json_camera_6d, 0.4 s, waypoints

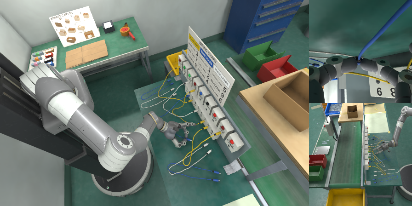R 206 226 1013, 80 46 37, 32 -87 38, 4, tips 0 -18 159, 30 95 176, 0 10 161, -30 96 176. Base. Camera 1781, -13 -54 -83
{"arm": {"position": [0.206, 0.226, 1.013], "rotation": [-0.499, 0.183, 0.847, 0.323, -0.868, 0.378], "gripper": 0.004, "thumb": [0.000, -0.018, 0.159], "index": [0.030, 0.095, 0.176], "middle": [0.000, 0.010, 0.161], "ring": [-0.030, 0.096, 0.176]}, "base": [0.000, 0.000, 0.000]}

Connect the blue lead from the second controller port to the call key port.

{"arm": {"position": [0.201, 0.222, 1.012], "rotation": [-0.504, 0.192, 0.842, 0.307, -0.872, 0.382], "gripper": 0.000, "thumb": [0.000, -0.007, 0.153], "index": [0.030, 0.095, 0.176], "middle": [0.000, -0.006, 0.152], "ring": [-0.030, 0.096, 0.176]}, "base": [0.000, 0.000, 0.001]}
